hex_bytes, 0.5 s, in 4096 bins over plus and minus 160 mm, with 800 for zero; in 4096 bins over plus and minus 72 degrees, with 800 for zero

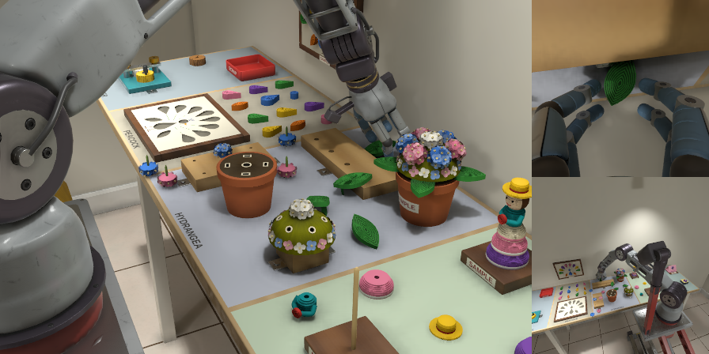R 217 553 1137, 37 89 26, -37 -11 92, 45, tips 18 -31 147, 18 31 147, -18 31 146, -18 -31 146. Base. Camera 585, -2 48 87, 100 4 0

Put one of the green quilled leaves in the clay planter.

80D7FA800800800800B998008518008007BD8008007BD800800843800800800800
